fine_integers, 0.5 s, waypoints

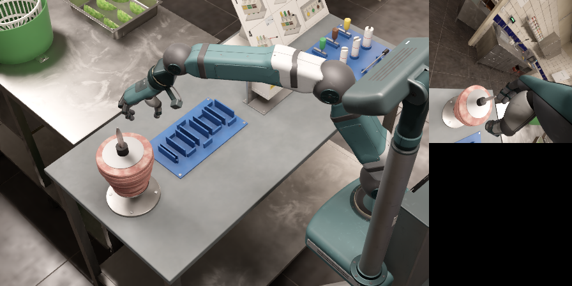R 571 365 382, 13 -12 -98, 67 75 -1, 50, tips 15 14 124, 21 79 125, 4 79 125. Base. Camera -429 904 1535, 52 -40 -75, -65 -76 -4
57086,36456,38189,10595,27823,-1029,5020,1516,1388,12414,2136,7903,12520,412,7915,12511,0,0,0

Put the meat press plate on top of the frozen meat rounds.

55451,35221,38813,10594,27900,-1117,5022,1492,1380,12416,2139,7903,12502,413,7909,12514,1,0,-2
